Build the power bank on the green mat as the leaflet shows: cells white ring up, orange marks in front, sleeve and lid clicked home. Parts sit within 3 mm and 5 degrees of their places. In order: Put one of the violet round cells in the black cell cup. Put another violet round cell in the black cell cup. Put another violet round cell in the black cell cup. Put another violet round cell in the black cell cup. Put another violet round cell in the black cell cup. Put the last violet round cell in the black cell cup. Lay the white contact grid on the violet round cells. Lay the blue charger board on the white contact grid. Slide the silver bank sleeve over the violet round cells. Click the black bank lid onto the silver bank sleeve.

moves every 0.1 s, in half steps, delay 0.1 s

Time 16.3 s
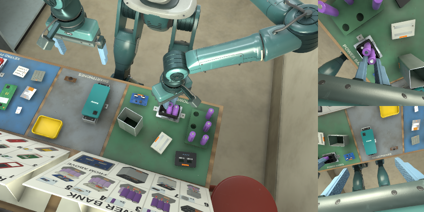C564 R453644357500600500404500527110e391607396 L516687344500600500413500450017e585607352

L500510500
hold
L500500500
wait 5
L500500500500500500510
L500500500500500500507
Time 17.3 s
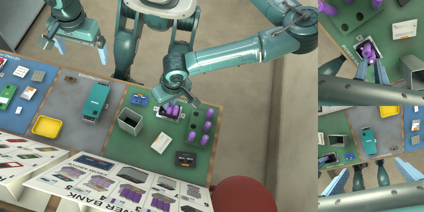C564 R453644357500600500404500527110e391607396 L515689344500600501413500450017e585608352

hold
hold
hold
L500488500
L500470500
L506466494
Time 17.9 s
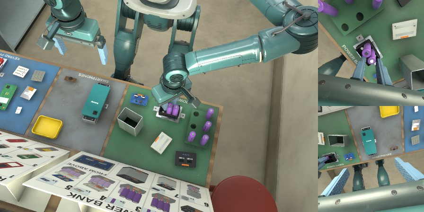C564 R453644357500600500404500527110e391607396 L516688344500600501413500450024e585608352

L513476485500500500503
L526488465
L543496442500500498503
L555500427
L560502421
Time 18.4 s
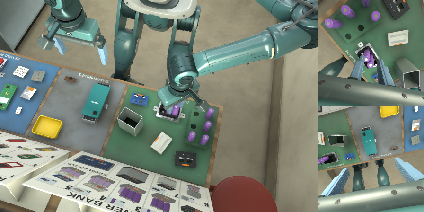C564 R453644357500600500404500527110e391607396 L522683334500600500413500451030e592607355

L553500431
L538500452
L521500471
L509500488
L502500498500500500500
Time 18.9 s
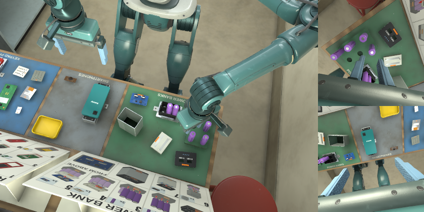C564 R453644357500600500404500527110e391607396 L532683321500600500413500451030e595608356

hold
hold
L500510500
L500524498e494500496
L502534498e492506494
L500532498
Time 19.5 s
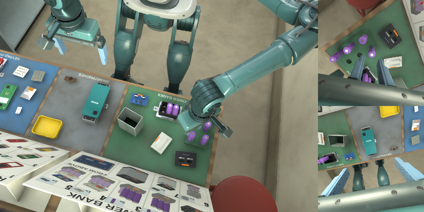C564 R453644357500600500404500527110e391607396 L533686321500600501413500451030e594609356

L500528500
L500520500
L500514500
hold
hold
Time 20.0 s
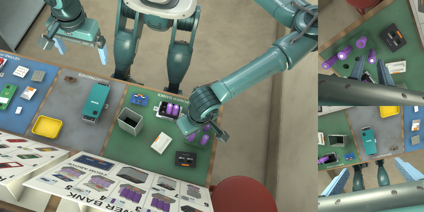C564 R453644357500600500404500527110e391607396 L533692321500600501413500451030e593611355

L500498500500500500480
hold
hold
hold
L500496500
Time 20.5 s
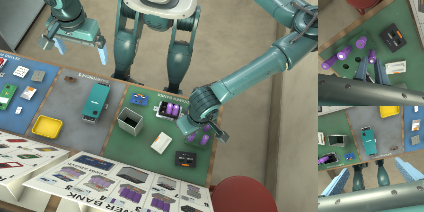C564 R453644357500600500404500527110e391607396 L533692321500600501413500451018e593611355

L500476500
L500450500
L500426500
L498414504
L487422515500500500500
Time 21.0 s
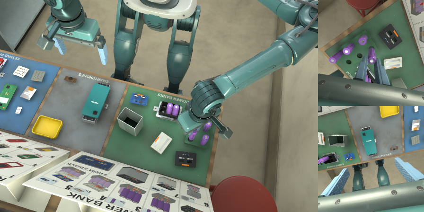C564 R453644357500600500404500527110e391607396 L533680321500600500413500451017e595606357

L473442529
L456470550e482474495
L441490565
L429500577
L428502581
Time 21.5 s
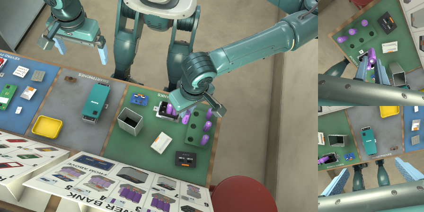C564 R453644357500600500404500527110e391607396 L524669331500600500413500451017e592601356

L437504571
L452514554
L473536529
L490554508
L500554496500500502500e496518494
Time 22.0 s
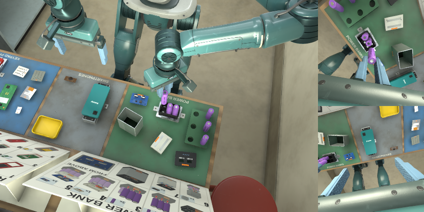C564 R453644357500600500404500527110e391607396 L510675347501600500413501450017e581602351

L504542494
L502522496
hold
hold
hold
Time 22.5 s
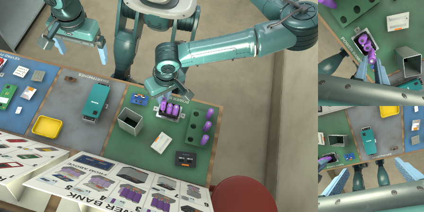C564 R453644357500600500404500527110e391607396 L510682346500600500413500451017e581604351

L502502498
L502506498
L502510498
L502510498
L500510500
L500510500
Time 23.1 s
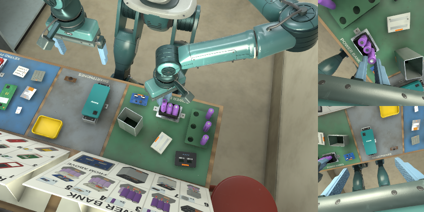C564 R453644357500600500404500527110e391607396 L511684345500600500413500451017e581605350

L500510500
L500510500
L500510500
L500510500
L500512500
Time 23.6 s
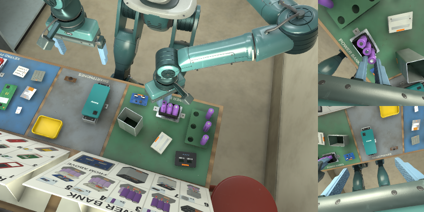C564 R453644357500600500404500527110e391607396 L511687345500600500413500451017e581606350

L500512500
L500508500
hold
L500500500
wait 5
L500500500500500500510
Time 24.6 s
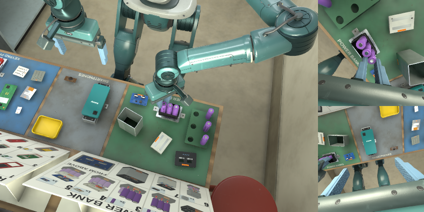C564 R453644357500600500404500527110e391607396 L511689345500600500413500451017e580607350

L500500500500500500507
hold
hold
L500494500
L500476500
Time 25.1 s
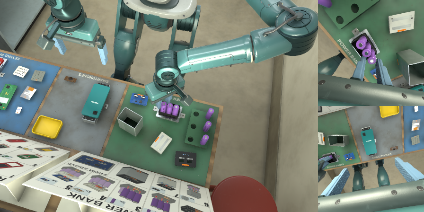C564 R453644357500600500404500527110e391607396 L511688345500600500413500451024e580607350

L506466500
L520472497500502500500
L542486494500508500500
L570496493500516500500
L590500490500526498504
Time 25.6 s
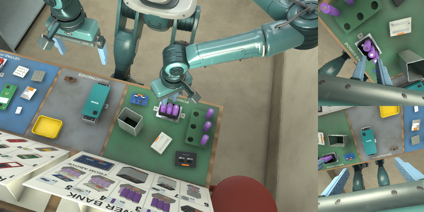C564 R453644357500600500404500527110e391607396 L517683345499600500411499454024e586605352

L598500489500534498500
L598500489500536498506e577506555
L598500489500534498500e575506561
L590500490500528500500
L570500493500516500500
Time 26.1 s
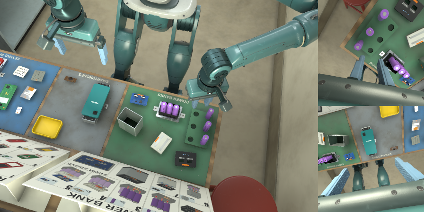C564 R453644357500600500404500527110e391607396 L544683342499600500401499484031e611608370

L544500496500508498500
L520500499
hold
hold
L498516498
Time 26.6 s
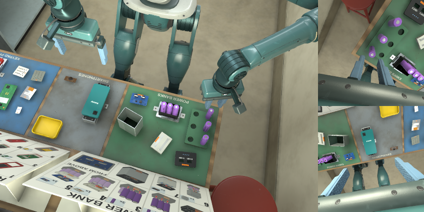C564 R453644357500600500404500527110e391607396 L550683342500600500401500488031e615610374

L496530498
L496536500
L498532500
L500524500
L500518500
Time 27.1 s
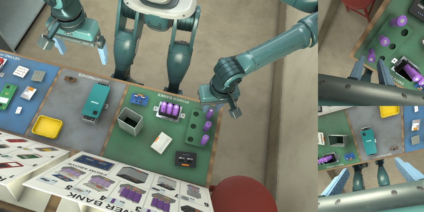C564 R453644357500600500404500527110e391607396 L549690341500600500401500488031e613612372

hold
hold
L500500500
L500500500500500500479
hold
hold
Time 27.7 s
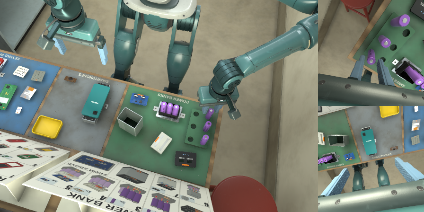C564 R453644357500600500404500527110e391607396 L549692341500600500401500488026e613612371

hold
hold
hold
L500490500
L500470500
L498452500
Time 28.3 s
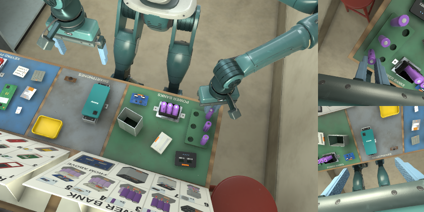C564 R453644357500600500404500527110e391607396 L549689341500600500401500488017e613611372

L492440502e500478504
L474448507502504500500e485474489
L451468514502512500500
L435488519500522500500
L429496519500530500500
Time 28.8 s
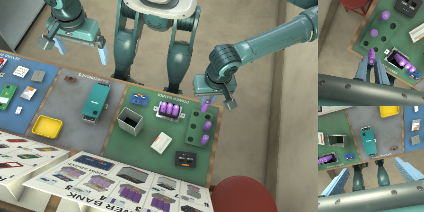C564 R453645357500600500404500527110e391607396 L542679343500600501400500494017e611607370

L427500521500534500500
L423500522500536502500
L427500519500532502500e436488459
L437502517500522502500e442488467
L453510512500512500500
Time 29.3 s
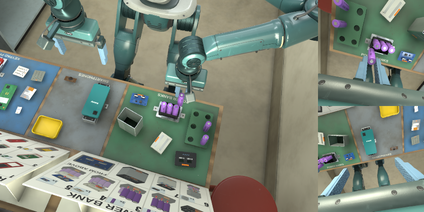C564 R453644357500600500404500527110e391607396 L522679349500600500403500525017e593603356

L474520503
L490520496
hold
L500502500
hold
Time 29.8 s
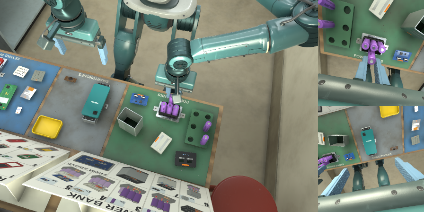C564 R453644357500600500404500527110e391607396 L518682349501600500404500526017e589604354

hold
L500502500500500502500
L498506498500500504500
L498510498498500504500
L500510498
L500510500
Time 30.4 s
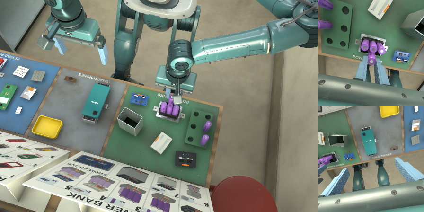C564 R453644357500600500404500527110e391607396 L518683349498600500404498526017e589605354

L500512500
L500512500
L500510500
L500510500
L500510500
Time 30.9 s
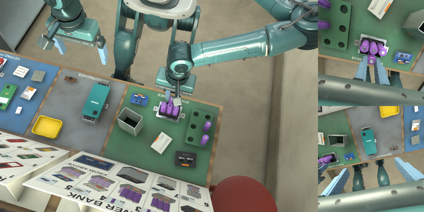C564 R453644357500600500404500527110e391607396 L518687349498600500404498526017e589607353

L500510500
L500510500
L500508500
L500504500
hold
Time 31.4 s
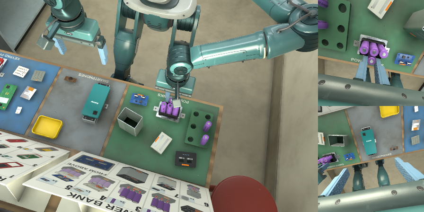C564 R453644357500600500404500527110e391607396 L518689349498600500404498526017e589608353

hold
L500502500500500500510
L500502500500500500507
hold
hold
L500490500
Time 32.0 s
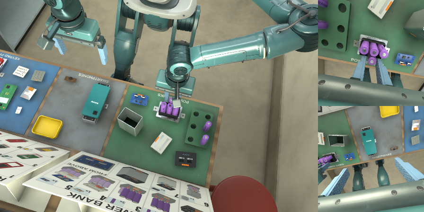C564 R453644357500600500404500527110e391607396 L518689349498600500404499526024e589608353

L500472500
L504462498
L510466494
L523476485502496500500
L541490472502488500500
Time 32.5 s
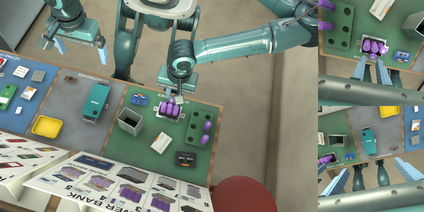C564 R453644357500600500404500527110e391607396 L519682348498600500403498526024e591606355

L556498461500480498503e543498526
L564500457500470498500e541498528
L564500457500466498504
L566500455500464498500
L564500457500468498500
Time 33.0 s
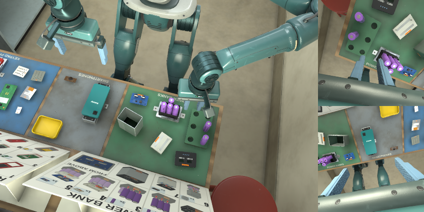C564 R453644357500600500404500527110e391607396 L536681336499600500400499499030e603606363

L560500461500476498500
L545504472500488498500
L525510483500496500500
L512510493
hold
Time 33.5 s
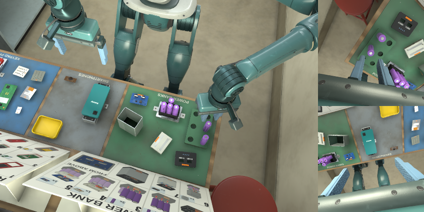C564 R453644357500600500404500527110e391607396 L546682330499600500401499488030e608608367

hold
hold
L500516498
L500530498
L500536500
L500532500
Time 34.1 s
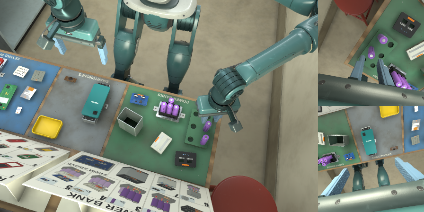C564 R453644357500600500404500527110e391607396 L546686330499600500401500488030e608609366

L500524500
L500516500
L500510500
L500504500
hold
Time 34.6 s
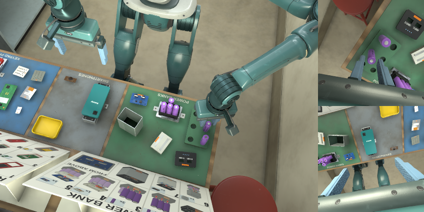C564 R453644357500600500404500527110e391607396 L546692330499600500401499488030e607611365

L500498500500500498480
Le498492498
L500500500
hold
hold
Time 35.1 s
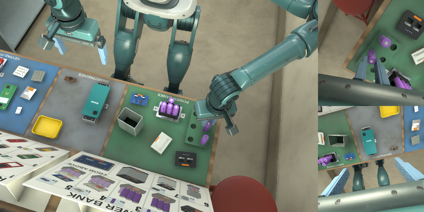C564 R453644357500600500404500527110e391607396 L546691330500600500401500488018e606610365

hold
L500498500
L500480500
L500456500
L500430500
L498416502
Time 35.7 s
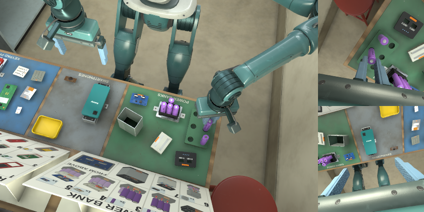C564 R453644357500600500404500527110e391607396 L546683330500600500401500488017e608608367

L488420507500498500500
L475436515502496500500e492472498
L451464530502490500500e477474485
L432486541500482500500e465480474
L422498550500474502500e454482468
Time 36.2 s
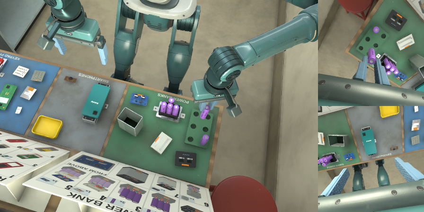C564 R453644357500600500404500527110e391607396 L539670334501600500402501482017e606603366

L416500552500466502500
L412500554500464502500
L412500556500466502500
L426506549502476502500
L442514537502484502500
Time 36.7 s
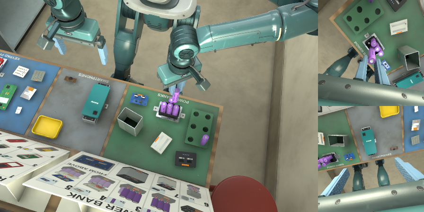C564 R453644357500600500404500527110e391607396 L517670348500600500411500455017e591598357

L467536518500492500500e463504482
L488552501
L500552492
L504542492
L504524496
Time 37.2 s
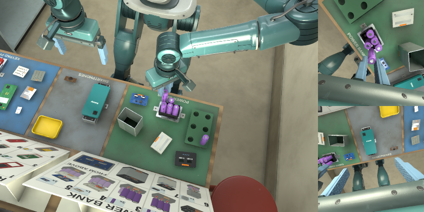C564 R453644357500600500404500527110e391607396 L512680351500600500413501450017e582601352

hold
hold
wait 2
L500502498
L502506496
L502510496
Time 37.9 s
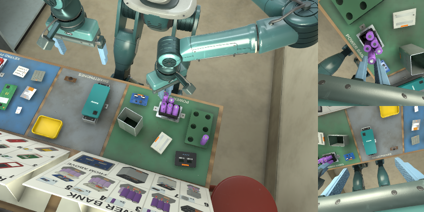C564 R453644357500600500404500527110e391607396 L512682350500600500413500450017e582603351

L502512498
L500512500
L500510500
L500510500
L500510500
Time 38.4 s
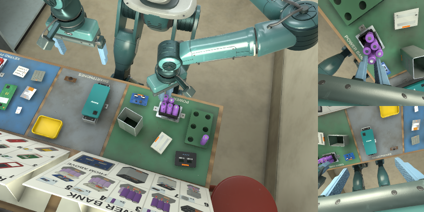C564 R453644357500600500404500527110e391607396 L512686350500600500413500450017e582604351

L498512500
L500512500
L500510500
L500508500
L500506500
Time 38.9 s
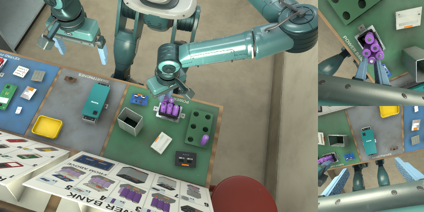C564 R453644357500600500404500527110e391607396 L512688350500600500413500450017e581606350

hold
hold
L500502500500500500510
L500502500500500500507
hold
hold
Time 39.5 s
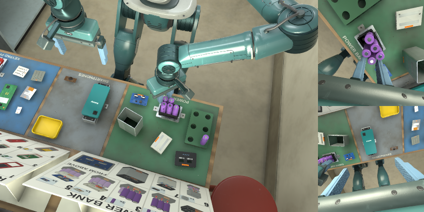C564 R453644357500600500404500527110e391607396 L512689350500600500413500450024e581606350

L500490500
L500472500
L502462498
L508466494
L519478481500506500500e521486511
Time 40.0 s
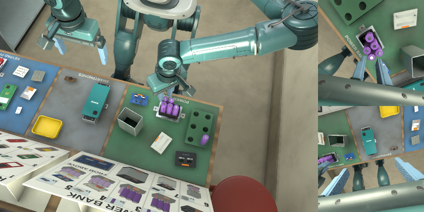C564 R453644357500600500404500527110e391607396 L513682349500600500413500450024e583603351

L532490466500512500500e533490515
L542498458500520500500
L546500456500530500500
L542502458500534500503
L538500462500534498500
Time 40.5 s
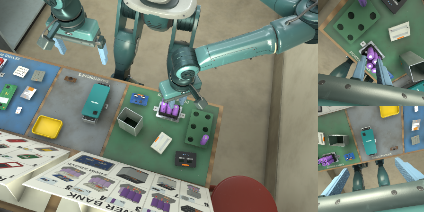C564 R453644357500600500404500527110e391607396 L523681339499600500405499470027e592603356

L536500466500536498500
L534500466500536500500
L534500464500536500500
L534500464500536500500
L538500462500536500503
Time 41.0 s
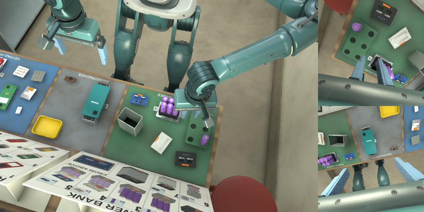C564 R453644357500600500404500527110e391607396 L531681331500600501400500499027e597605358

L544500458500534500500
L544500456500530498500
L542500458498522498500e510498508
L533504468498514500500
L519508481
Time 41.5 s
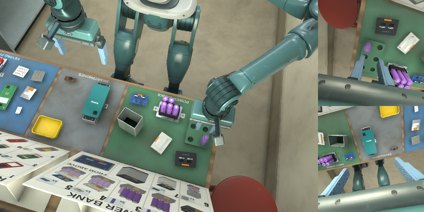C564 R453644357500600500404500527110e391607396 L542681320500600500403500525030e601606361

L508510492
hold
L500502500
hold
hold
L502514500
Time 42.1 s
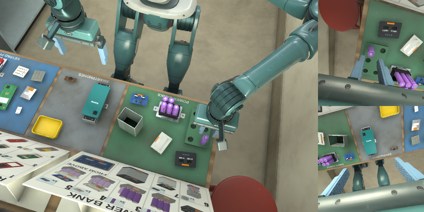C564 R453644357500600500404500527110e391607396 L544683318500600500404500527030e601607361

L502528498
L502536498
L500532500
L500526500
L500518500
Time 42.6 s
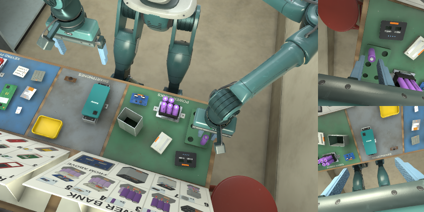C564 R453644357500600500404500527110e391607396 L544691318500600500404500526030e600610360

hold
L500502500
L500500500500500500480
hold
hold
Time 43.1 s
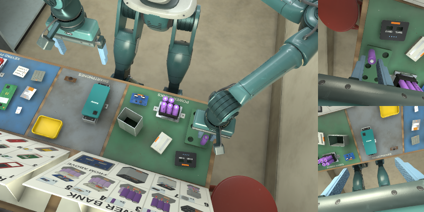C564 R453644357500600500404500527110e391607396 L544692318500600500404500526023e600611360

hold
L498496500
L498478500
L498456500
L496438506
